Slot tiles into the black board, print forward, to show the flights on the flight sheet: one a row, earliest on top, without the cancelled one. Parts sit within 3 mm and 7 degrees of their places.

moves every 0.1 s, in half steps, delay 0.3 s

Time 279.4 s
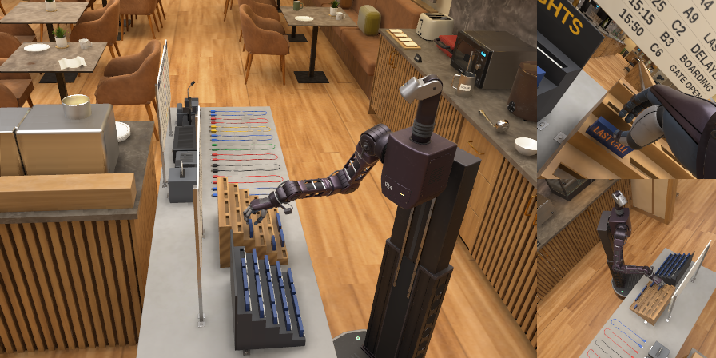C533 R495800635466594496407466489020t512523604i520555605m505556606r492534556l482533550e590772672

hold
R502500498
hold
Rt500504500i500496500m500494499
hold
Rt500504500i500495500m500494500
Rt500504500i500495500m500495500
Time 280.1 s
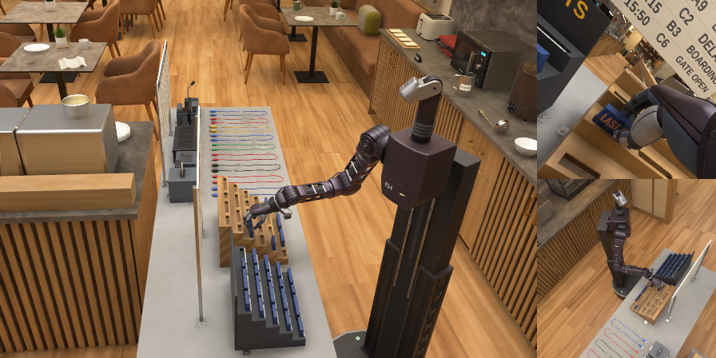C533 R495804635466594496407466489020t512523604i520555605m505556606r492534556l482533550e591773671

Rt500504500i500495500m501500500
Rt500499500i500495500m500501500
Rt500504499i500499499m500497499
Rt501508497i499497498m499494498r500500498l500500498
R500490498t501511497i499497498
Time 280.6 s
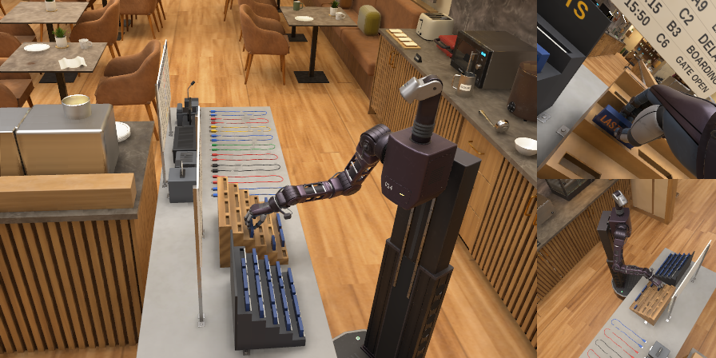C533 R495804635466594496407466489010t512527605i520549606m506550606r492534556l482533550e591773671

R500474498i499496499r500500497l501500498
R508452495l501501498
R521436490m500495498r500500498
R526428465r500500498l500500498e492496505
R521426431
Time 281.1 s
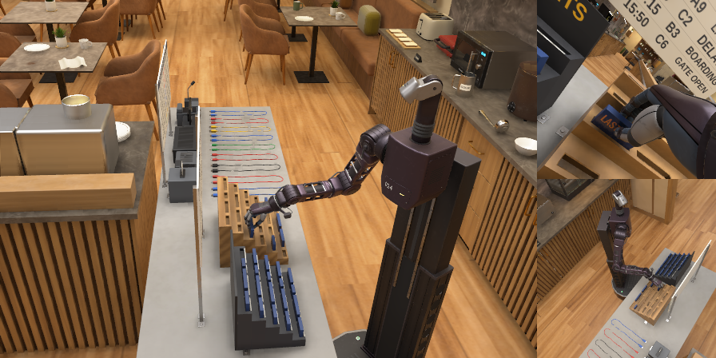C533 R495801635466594496407466489009t513528604i520549605m505549605r492533553l482533548e590772672

R506440403498500498500r500500498l500500498
R492466388494500497500
R484486385489500493500t501509497r500500498l500501498
R480494387489500493500
R477498392491500493500
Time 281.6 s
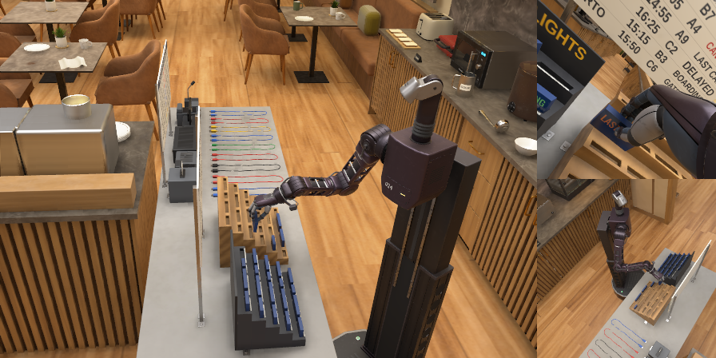C533 R498786622466594495407466489008t513528604i519549605m505549605r492533551l482533545e584774664

R473502394r500501499l500501499
R472512408
R475524434
R484526463
Rt500509497r500501499
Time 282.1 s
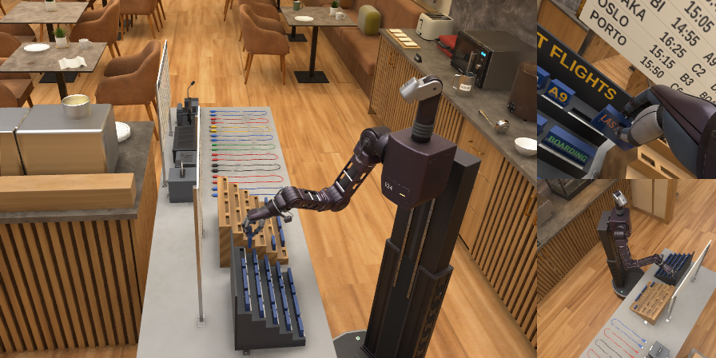C533 R493786596471595489405470491008t513528604i519549606m505549605r492534549l482535543e574776642

hold
hold
hold
hold
Rr499501499
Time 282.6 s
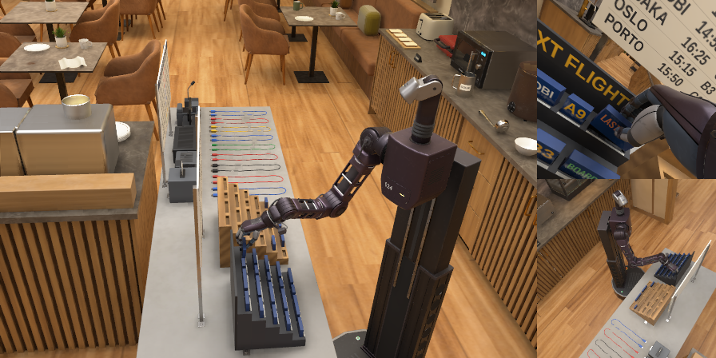C533 R490789589471595489405470491008t513528604i519549605m505549605r492535548l482535543e573776638

hold
R502500500
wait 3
R498504500500496502500
R494510501500494502500
R494512503
R498512502
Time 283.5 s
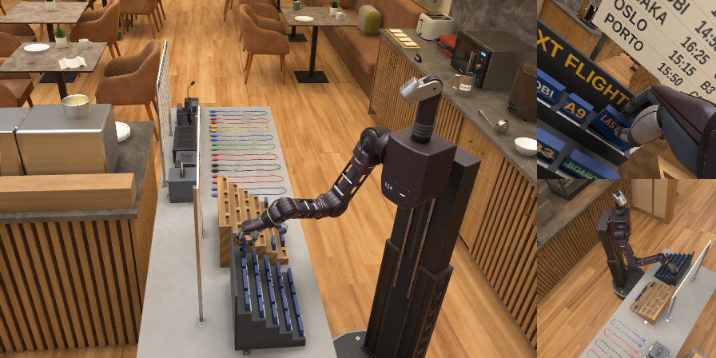C533 R489790589471595489405470491008t512528604i519549605m505549605r491536547l482535543e573776639

R500510504
R502510502
R502514496508500501500
R503520490516500502500t500506499m500497499
R503514490t500502500i500499500m500499500
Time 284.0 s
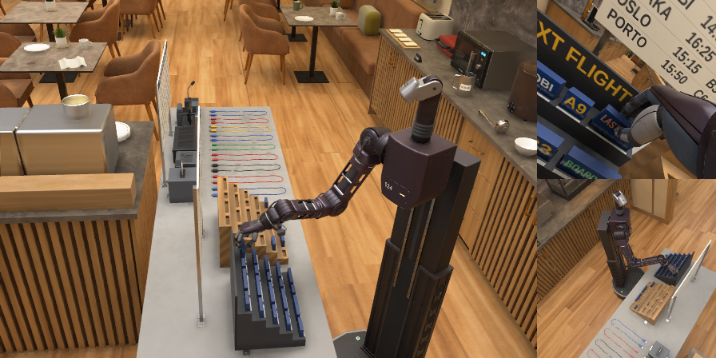C533 R488793590471595488405469489008t513528604i519549605m505549605r491536547l482535543e574776640

R503506494508500501500t500499500i500501500m500501500
Rt500497500i500504500m500503500
Rt500495500i500505500m500505500
hold
Rt500499500i500504500m500504500r500499502l500500501
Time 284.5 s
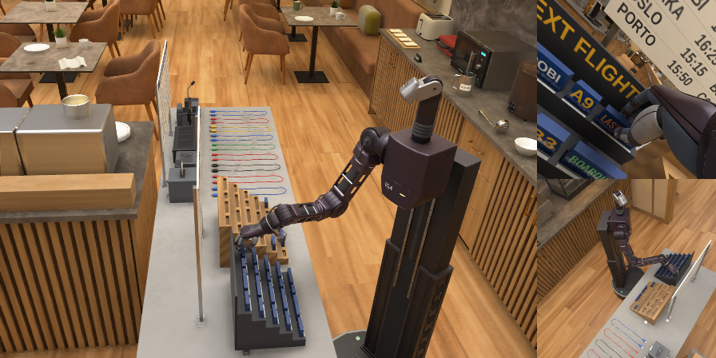C533 R488796589470595496406469486012t512526604i520551606m505550606r491536547l482535543e574776638

Ri500502500r501498503
Rr500499505l500498504
Rr500500503
Rr500500503
Rm500501500
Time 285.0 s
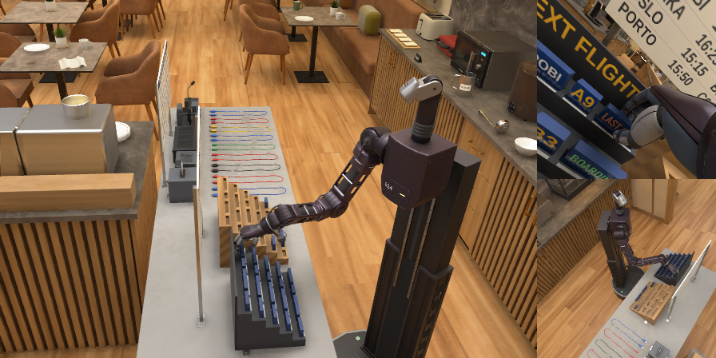C533 R489796589470595496406469486019t512523605i520556606m505555606r492534550l481535544e574776638

Rl501500501
Rr500500501l501500501
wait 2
R502476500
R504454502m500502500
R513442513
R523446532m500500499l500500501e497498532
R523460562t500499500m500499500r500500501e504498558
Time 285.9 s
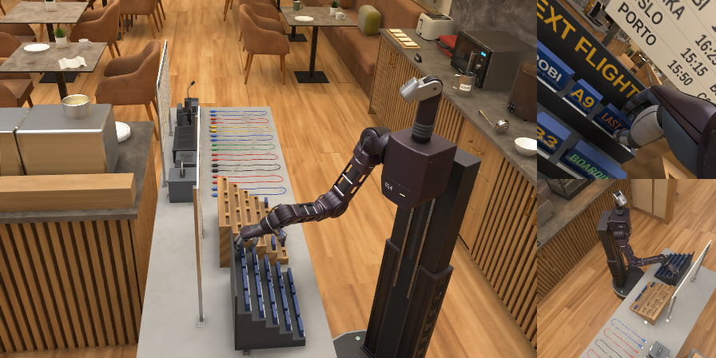C533 R489793589470595496406469486019t512524605i520556606m505556605r492534553l482533548e573776638

R517476587r500500502l500500501e510496577
R511488601l500500501
R509490604l500500501
R509488602
R508488596
